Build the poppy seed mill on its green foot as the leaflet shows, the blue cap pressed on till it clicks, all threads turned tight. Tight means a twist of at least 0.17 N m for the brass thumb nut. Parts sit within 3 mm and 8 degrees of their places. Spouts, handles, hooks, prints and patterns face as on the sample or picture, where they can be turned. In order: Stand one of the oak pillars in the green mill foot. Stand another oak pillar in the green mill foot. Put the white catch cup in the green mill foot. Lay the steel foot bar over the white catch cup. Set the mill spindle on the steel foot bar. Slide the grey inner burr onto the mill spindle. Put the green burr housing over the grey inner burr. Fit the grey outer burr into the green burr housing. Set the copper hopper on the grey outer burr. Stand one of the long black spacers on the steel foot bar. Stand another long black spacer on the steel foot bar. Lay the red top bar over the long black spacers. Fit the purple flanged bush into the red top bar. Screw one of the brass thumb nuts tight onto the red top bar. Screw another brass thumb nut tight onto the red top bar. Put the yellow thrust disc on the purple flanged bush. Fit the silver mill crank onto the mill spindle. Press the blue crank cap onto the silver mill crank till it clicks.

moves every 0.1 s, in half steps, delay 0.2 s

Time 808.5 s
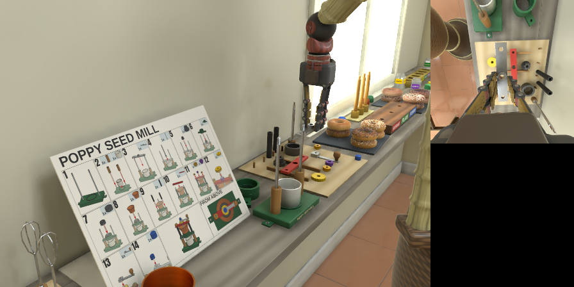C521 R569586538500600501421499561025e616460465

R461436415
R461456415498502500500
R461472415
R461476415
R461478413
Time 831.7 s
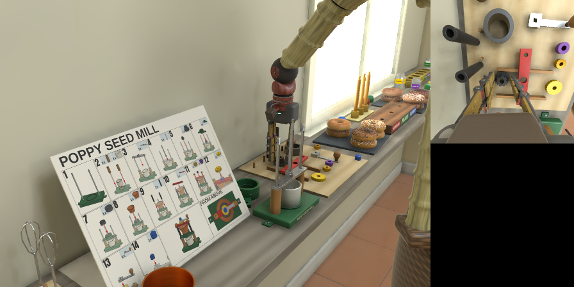C521 R550627557500600501584500446032e595487491

hold
hold
hold
R500486498500500500490
R500474492
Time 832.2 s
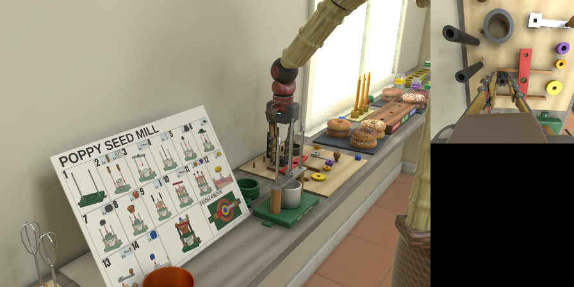C521 R550627557500600501584500446026e595487491

R499452476
R499434456
R496416438
R497410424
R495408418
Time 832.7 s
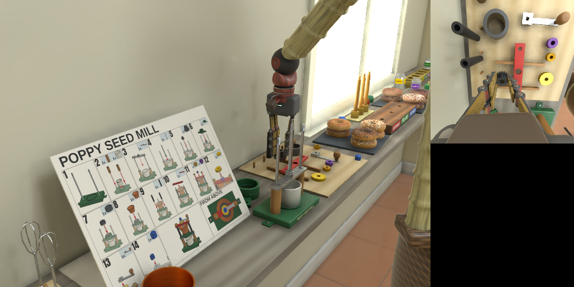C521 R549613548500600502584501446025e598478483

R495410418
R495410418
R495410418
R495408416
R495410416
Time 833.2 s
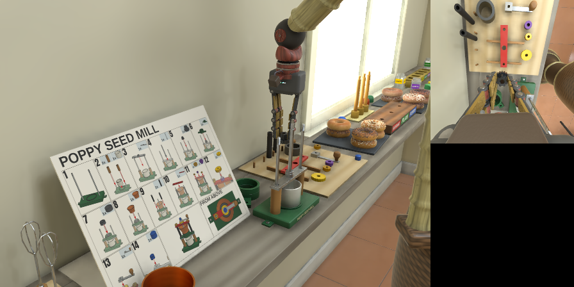C521 R547591527500600502584501446025e606463464

R495410416
R495408418
R495408418
R495410416
R495412418
